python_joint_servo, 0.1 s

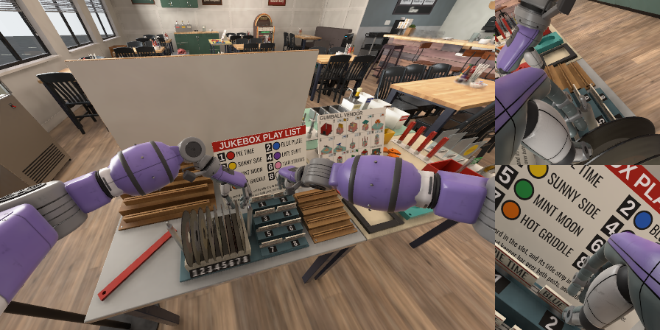R joints 95 38 -103 94 42 -40 54, 558 -86 146, 6 0 -100, 89 44 6, 14, tips 16 32 125, 21 61 126, 4 61 126, -13 62 122. L joints 75 42 -67 91 102 -64 -35, 442 73 190, -27 -12 -95, -26 97 -5, 15, tips 15 -32 125, 21 -62 126, 5 -61 125, -13 -62 122. Torso joints 483. Base. Head 6 42. Camera 142 9 640, 73 8 -67, 11 -99 0
right.servo_j([1.663, 0.665, -1.799, 1.641, 0.732, -0.701, 0.941])
right.gripper.move(0.014)
right.move_thumb(0.016, 0.032, 0.125)
right.move_index(0.021, 0.061, 0.126)
right.move_middle(0.004, 0.061, 0.126)
right.move_ring(-0.013, 0.062, 0.122)
left.servo_j([1.313, 0.740, -1.174, 1.596, 1.778, -1.113, -0.604])
left.gripper.move(0.015)
left.move_thumb(0.015, -0.032, 0.125)
left.move_index(0.021, -0.062, 0.126)
left.move_middle(0.005, -0.061, 0.125)
left.move_ring(-0.013, -0.062, 0.122)
torso.move(0.483)
base.move(0.000, 0.000, 0.000)
head.move(0.107, 0.739)

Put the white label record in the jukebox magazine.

right.servo_j([1.760, 0.761, -1.824, 1.745, 0.867, -0.692, 0.816])
left.servo_j([1.386, 0.767, -1.177, 1.650, 1.811, -1.145, -0.539])
left.move_thumb(0.015, -0.031, 0.125)
left.move_middle(0.005, -0.062, 0.125)
head.move(0.106, 0.738)
